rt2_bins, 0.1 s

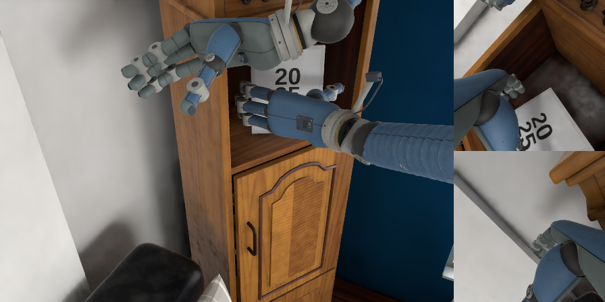R 861 -267 320, 85 38 -36, 39 -92 -7, 154, tips 26 -17 196, 37 167 199, 7 168 200, -22 168 194. L 523 -479 149, -33 -92 -19, -94 34 0, 154, tips 27 40 183, 37 -189 183, 7 -190 185, -22 -191 178. Camera 932 431 677, -21 -78 -59, -96 28 -4

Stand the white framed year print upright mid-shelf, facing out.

0 128 128 128 128 128 128 0 128 128 128 128 128 128 128 128 128 128 128 128 126 119 125 130 126 128 0 128 128 128 128 128 128 128 128 128 128 128 128
